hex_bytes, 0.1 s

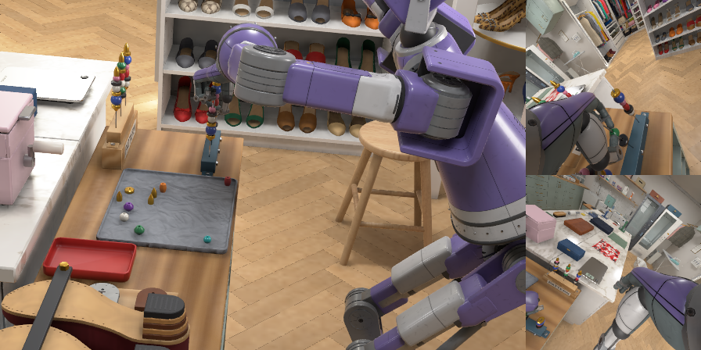R -40 459 1971, 0 100 0, -100 0 7, 96, tips 15 -12 123, 21 106 124, 4 106 125, -13 107 122. L -44 770 1783, -2 100 3, 68 3 -73, 6, tips 18 -32 107, 18 -61 108, 7 -44 64, -10 -42 57. Base. Camera 879, 4 46 89, 100 -9 0

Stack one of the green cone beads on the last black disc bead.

8008008008008008000008008008008008008008008008008008008008007FF7F6800800800F907EF80880D7FD7EA80B800800800800800800800800800
